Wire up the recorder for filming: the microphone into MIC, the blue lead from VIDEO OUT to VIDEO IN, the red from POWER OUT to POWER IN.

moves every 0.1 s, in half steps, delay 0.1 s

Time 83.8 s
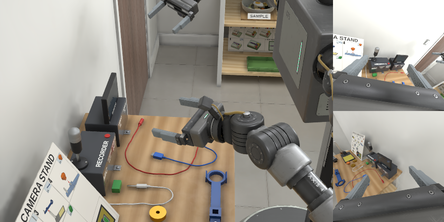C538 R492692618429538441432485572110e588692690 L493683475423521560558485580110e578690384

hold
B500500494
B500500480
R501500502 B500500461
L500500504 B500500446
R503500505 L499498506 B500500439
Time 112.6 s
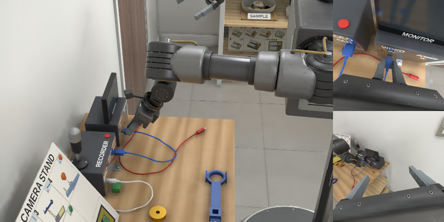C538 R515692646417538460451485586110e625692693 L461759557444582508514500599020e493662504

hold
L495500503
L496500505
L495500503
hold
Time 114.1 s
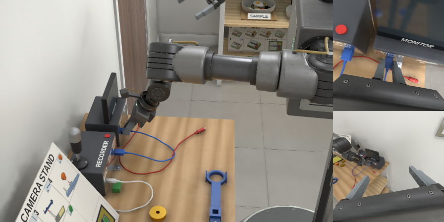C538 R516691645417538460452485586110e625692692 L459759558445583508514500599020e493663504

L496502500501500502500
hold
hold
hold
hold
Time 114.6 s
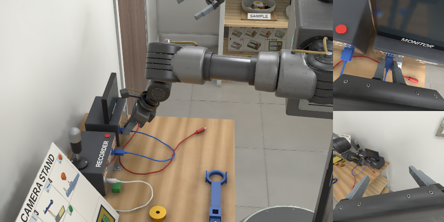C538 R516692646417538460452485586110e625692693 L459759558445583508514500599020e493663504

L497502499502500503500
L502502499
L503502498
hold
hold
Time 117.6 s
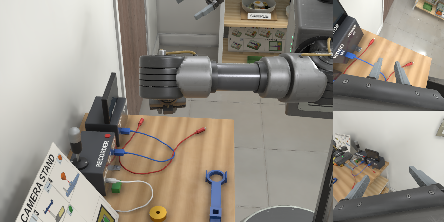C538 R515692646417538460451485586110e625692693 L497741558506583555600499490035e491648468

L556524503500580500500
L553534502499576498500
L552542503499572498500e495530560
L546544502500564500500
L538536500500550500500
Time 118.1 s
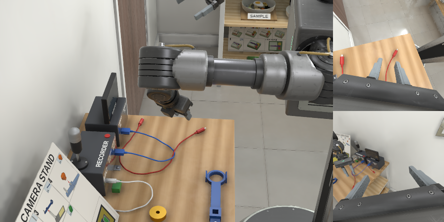C538 R515692646417538460452485586110e625692693 L510748559539583539572499430035e490653481

L526524500500534500500
L512512500500518500500
hold
hold
hold
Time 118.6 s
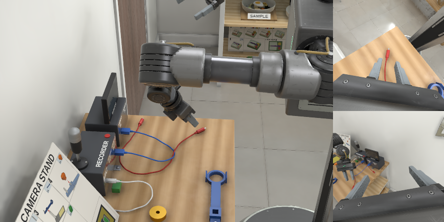C538 R515692646417538460451485586110e625692693 L515753559547583530555499417035e490654488

hold
hold
L511520507
L522540517
L530554521
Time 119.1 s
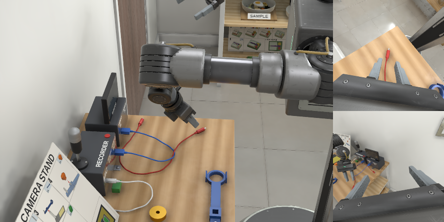C538 R515692646417538460452485586110e625692693 L517757560547583530555499417035e490658490

L528554522503500501500e502562518
L526548519e503560512
L521538515
L510520508
hold
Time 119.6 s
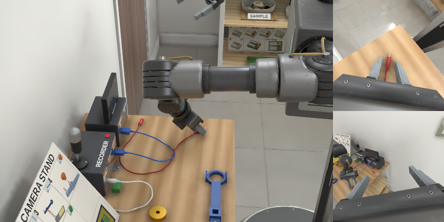C538 R515692646417538460451485586110e625692693 L523768565547583531555500417035e491669494

L500500500
hold
L500500500500498500465
hold
hold
hold
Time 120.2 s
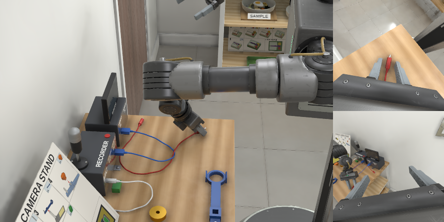C538 R515692646417538460451485586110e625692693 L523768565546583531556500417035e491669493

hold
hold
hold
hold
L500496500
L498474497500498500500
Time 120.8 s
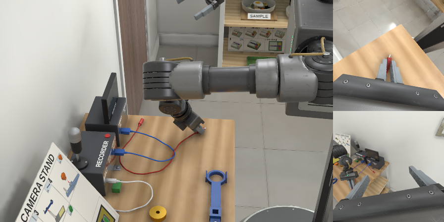C538 R515692646417538460451485586110e625692693 L523768565546583531556500417011e491669493

L494446494500494500500
L484422493500484500500
L471412492500472500500
L449426487500454500500
L431450484500438500500
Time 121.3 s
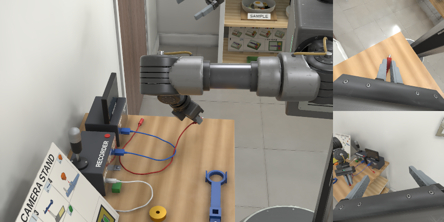C538 R515692646417538460451485586110e625692693 L518751563541583538568500426011e489658481

L423476482502426499500
L421490479502422499500
L424496470500424500500e506506435
Re503500501 L426496461498422501500e508500441
L432494453501422502500e509502443
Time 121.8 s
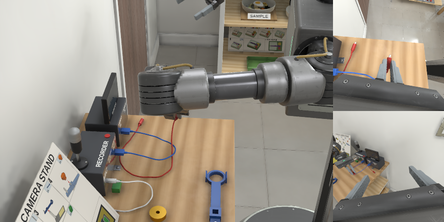C538 R515692646417538460451485586110e625692692 L498746557510583555599500483011e490659463

L439494444501422502500e510500449
L440494438500424500500
L442496435500422500500
L449500430498422501500
L453504425498422501500
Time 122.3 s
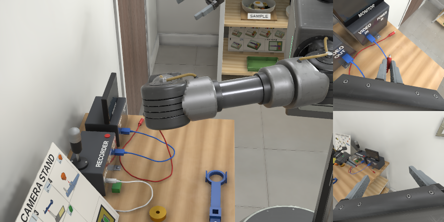C538 R515692646417538460451485586110e625692693 L483745542472583549586500551011e492659453

L458512418498422501500e499488513
L464518412500422500500e492486524
L464524409500422500500
L460530414497428499500
L449540438497446499500
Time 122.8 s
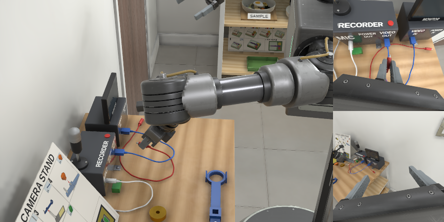C538 R515692646417538460451485586110e625692693 L472749521447583520534499594011e492657457

L438548466497466499500
L444546486
L460534499500496500500
L479518504
hold
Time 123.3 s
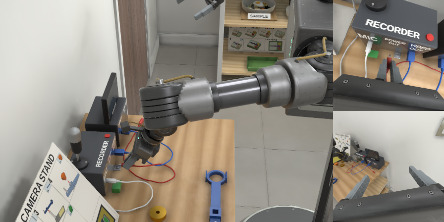C538 R515692646417538460451485586110e625692693 L460759514445583507513500599011e491664458

hold
L502500499
hold
hold
hold
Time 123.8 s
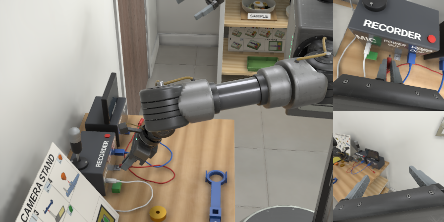C538 R515692646417538460451485586110e625692693 L459759514445583508514500599011e491664458

hold
L496500500
L492500503
L490500504
L489500502
L489500502
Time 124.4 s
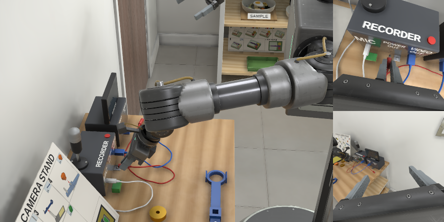C538 R515692646417538460451485586110e625692693 L458759515445583508514500599011e491664458

L491500501
L491500501498500501500
L489498502e497492511
L489498502
L489498502
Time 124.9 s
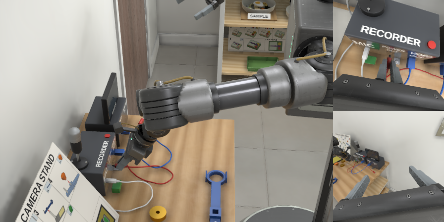C538 R515692646417538460451485586110e625692692 L455759515444583507513501599011e491663460

L488500500
L484500501
L481500500
L479500501
L479500501
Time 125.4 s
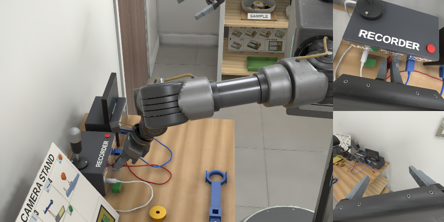C538 R516692646417538460451485586110e625692692 L454759516445584507514501599011e491663460

L477500500
L477500500
L477500500
L475500502
L496502500500500500500
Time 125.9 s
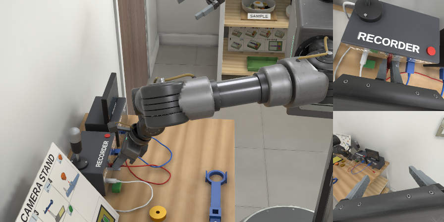C538 R516691646417538460452485586110e625692692 L453759516446584507514501599011e491663460

L496502500501500502500
hold
L496500500
hold
hold
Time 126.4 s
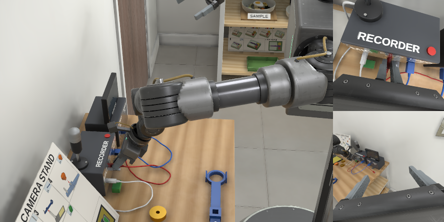C538 R515692646417538460452485586110e625692692 L453759516446584507514500599011e491663460

L499498498500498504500
L503498498
hold
hold
hold
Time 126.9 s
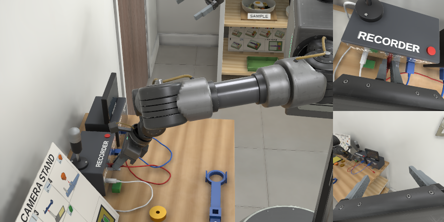C538 R515692646417538460452485586110e626692692 L453759516445583507514500599011e491664460

L504498500500500500530
hold
hold
hold
hold
hold
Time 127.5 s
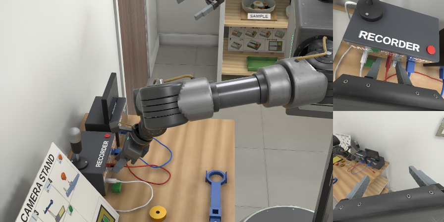C538 R515692646417538460451485586110e625692692 L453759516445583507513500599041e491664460

L504490500
L512470497500502500500
L524444501500510500500
L534424509500516500500
L541428531499530498500
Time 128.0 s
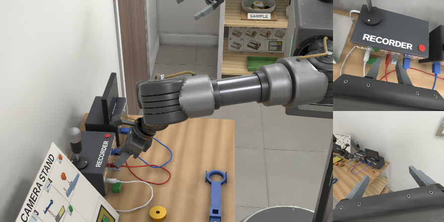C538 R515692646417538460451485586110e625692692 L458749516445583511520500598041e492657456

L543446565499550498500e502462496
L540468593498564497500e500480507
L535486605498568497500e496498519
L532498612500570496500e494508528
L532504612501570497500e491514539
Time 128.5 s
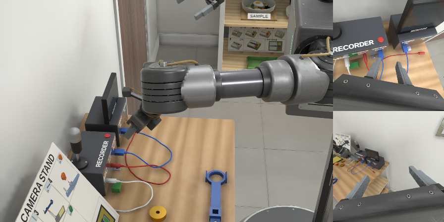C538 R515692646417538460452485586110e625692692 L467741538459584535566501575041e491652459

L533512614501572497500e491514550
L531524610499570498500
L528534601499566498500
L525542588499556498500
L520542565499542498500
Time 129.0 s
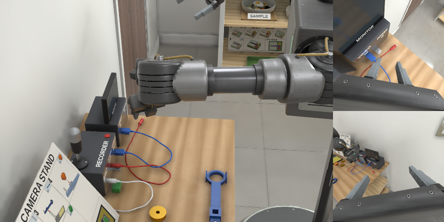C538 R515692646417538460452485586110e625692693 L475748565486586550597500526041e489658476

L514534545500530500500
L507520526500518500500
L505510511500508500500
hold
hold
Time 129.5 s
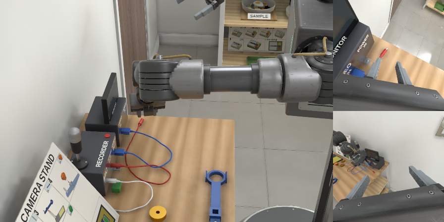C538 R515692646417538460451485586110e625692693 L477753572494586551599500511041e490662483

hold
hold
L497518514500500500531
L495538527
L495554536502502499500
L493558538
